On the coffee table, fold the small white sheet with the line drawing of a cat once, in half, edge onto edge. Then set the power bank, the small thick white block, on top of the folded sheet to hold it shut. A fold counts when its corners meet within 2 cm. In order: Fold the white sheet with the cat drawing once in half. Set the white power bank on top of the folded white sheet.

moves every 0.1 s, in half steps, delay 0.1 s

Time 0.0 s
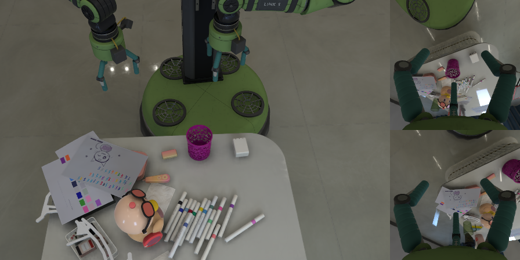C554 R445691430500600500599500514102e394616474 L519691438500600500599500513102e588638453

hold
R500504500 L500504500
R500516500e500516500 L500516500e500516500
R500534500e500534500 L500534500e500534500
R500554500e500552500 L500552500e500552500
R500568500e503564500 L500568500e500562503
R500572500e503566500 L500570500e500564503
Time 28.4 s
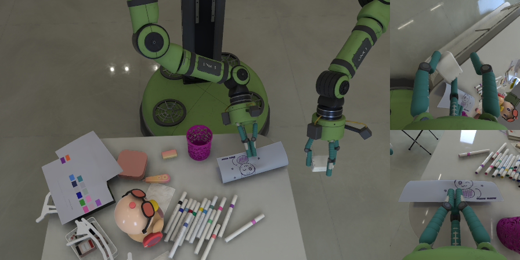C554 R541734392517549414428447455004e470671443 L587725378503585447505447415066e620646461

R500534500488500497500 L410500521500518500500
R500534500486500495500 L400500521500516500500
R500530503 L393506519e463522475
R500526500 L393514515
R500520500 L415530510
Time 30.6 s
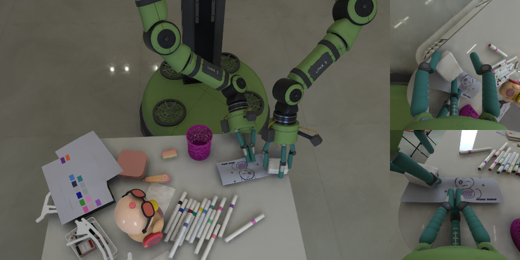C554 R541741392519540410427445460004e477673449 L560736382498585447496447415066e606657456

L445446439501484502500
L422462441500480500500
L404478448500476500500
L393490456500474500500
L391500470500474500500e379510457
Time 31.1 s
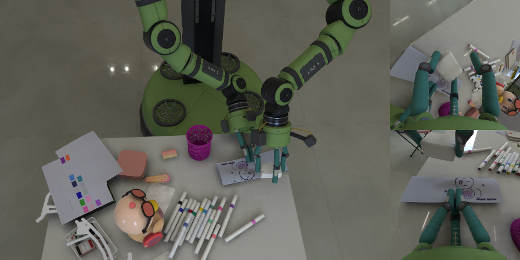C554 R541741392519540410427445460004e477673449 L551726372502585447504447415066e597655448

L392508485500476500500
L404520503500480500500
L419534517500484500500
L444550523
L466560521500494500500
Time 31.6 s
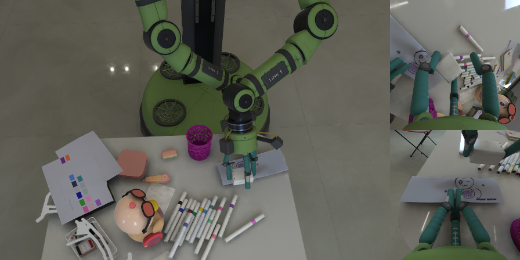C554 R541741392519540410427445460004e478673449 L531727369511585448517447417066e576658442

L484564512
L492562506
L498552501
L500542500
hold
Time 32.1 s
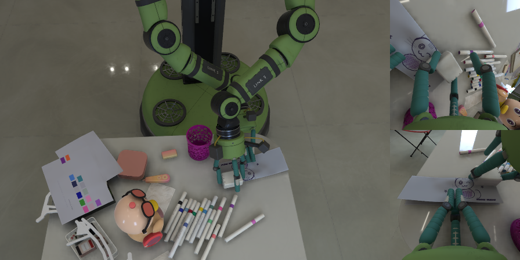C554 R541741392519540410427445460004e478673449 L527738372512585448519447417066e567661445

hold
L501514502
hold
hold
hold
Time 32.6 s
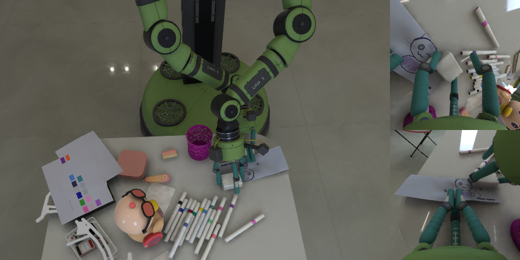C554 R541741392519540410427445460004e478673449 L527740372512585448519447417066e565662445

hold
hold
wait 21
R498498501504500502515
R498486501504500502516
R498482501
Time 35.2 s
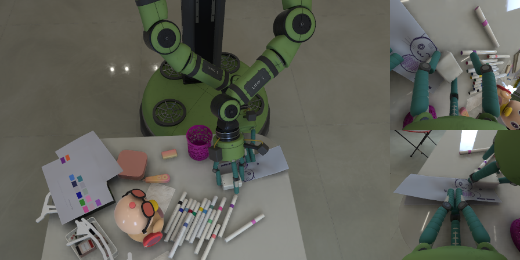C554 R541741392519540410427445460005e477673449 L527740372512585448519447417066e565662445

R500486500
hold
R503496500
R506500511
R510500520
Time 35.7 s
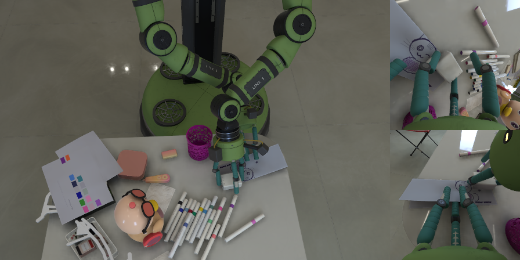C554 R541739393519541411427445459020e475673447 L527740372512585448519447417066e565662445

R511502534
R511502544
R500502553
R490500556
R479500554
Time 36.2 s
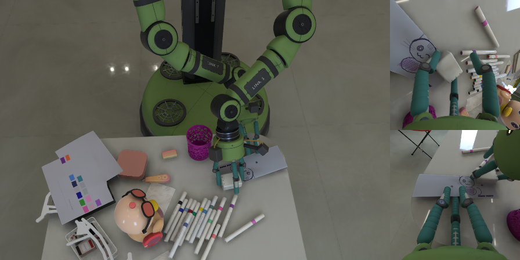C554 R543738399519541411427445459020e475674449 L527740372512585448519447417066e565662445

R471500548
R476500531
hold
hold
R498502501
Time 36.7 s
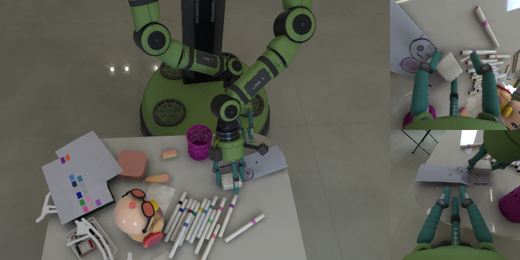C554 R539738407519541411427445459020e470676451 L527740372512585448519447417066e565662445

hold
hold
hold
hold
R500504497
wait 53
R496494508500500500514 L503500500
R489488519500500500533 L503484500
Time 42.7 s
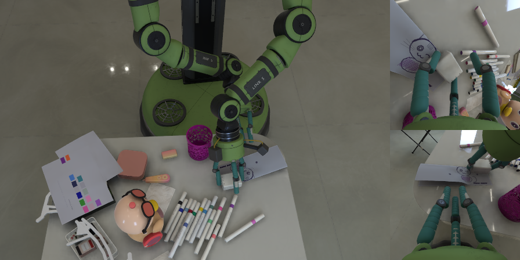C554 R539738407519541411427445459020e470676452 L527740372512585448519447417066e565662445

R480480530 L506462501
R472474536500500500540 L508440504
R464476545501500502523 L520430513500498500500
R458474547503500500523 L535434526500496500500e574488498
R459474542 L557452542500492500500e590494512
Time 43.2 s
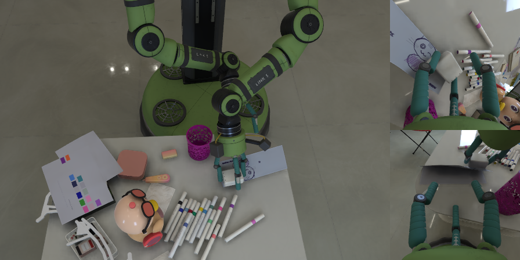C554 R535735412519541411427445459074e465677451 L528733372512585448519447417066e571661444

R458478540501500502518 L574470554500490500500e595498522
R463480534500500500500 L579496560500490500500
R470484526 L574516557500492500500
R481490517 L555538541500494500500
R489496509 L536554528
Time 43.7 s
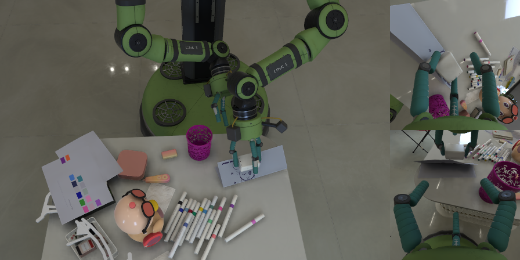C554 R528730419519542411427445459102e456677452 L540728381514585449524447419066e587661448

L518560514
R498500501 L508558507
L501548502
L500536503
hold
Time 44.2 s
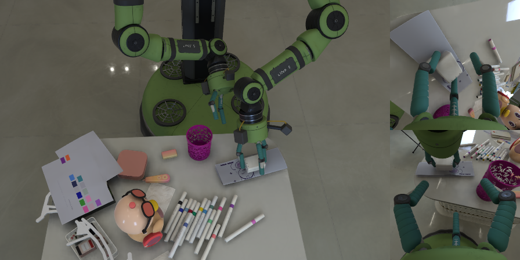C554 R527730420519541411427445459102e455677452 L544738385515585449525447419066e588664452

hold
hold
hold
hold
L500506500
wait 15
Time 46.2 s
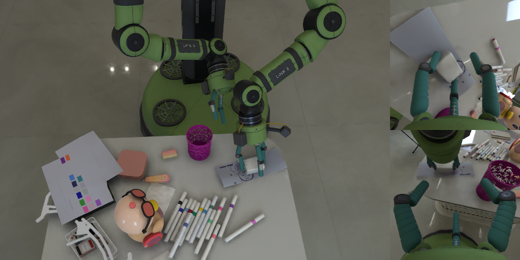C554 R527730421519541411427445459102e455677452 L544740385515585449525447419066e587665453

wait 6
L501504502500500500514
L501502502
L501500502
L501496502502500499506
L500486503
L498470507500500500505
